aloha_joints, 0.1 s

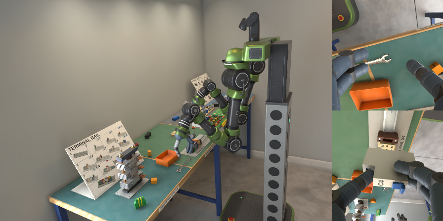R joints -46 12 135 -9 -101 -145, 379 109 198, -2 34 -94, -98 -21 -5, 32, tips 0 -26 145, 12 17 144, -12 30 147. L joints 50 1 142 -13 -104 -168, 288 502 148, 0 0 -100, 36 93 0, 53, tips 0 35 146, 12 -34 147, -12 -35 146. Torso joints 574. Base. Camera -290 1549 779, 51 -80 -31, -86 -51 -10
[0.870, 0.012, 2.480, -0.218, -1.811, -2.936, 0.42, 0.000, 0.035, 0.146, 0.012, -0.034, 0.147, -0.012, -0.035, 0.146, -0.795, 0.215, 2.353, -0.164, -1.766, -2.538, 0.25, 0.000, -0.026, 0.145, 0.012, 0.017, 0.144, -0.012, 0.030, 0.147, 0.574, 0.000, 0.000, 0.000]

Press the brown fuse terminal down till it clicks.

[0.868, 0.000, 2.474, -0.218, -1.794, -2.932, 0.42, 0.000, 0.035, 0.146, 0.012, -0.034, 0.147, -0.012, -0.034, 0.146, -0.794, 0.204, 2.349, -0.163, -1.751, -2.536, 0.14, 0.000, -0.016, 0.142, 0.012, 0.018, 0.144, -0.012, 0.015, 0.143, 0.551, 0.000, 0.000, 0.000]
